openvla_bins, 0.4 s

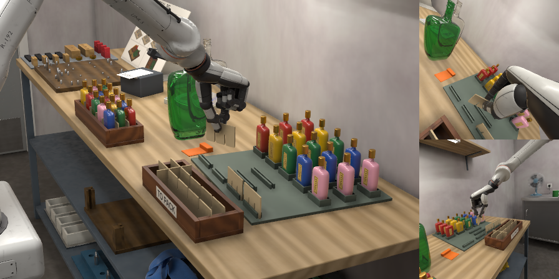R 28 -41 1769, 8 91 41, 71 -34 62, 0, tips 21 56 176, 23 75 178, 9 63 89, -14 60 80, -31 60 72. Base. Camera 742, 0 -94 -35

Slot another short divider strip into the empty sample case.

123 123 116 128 100 117 0 128 128 128 128 128 128 128 128 128 128 128 128 128 128 128 128 128 128
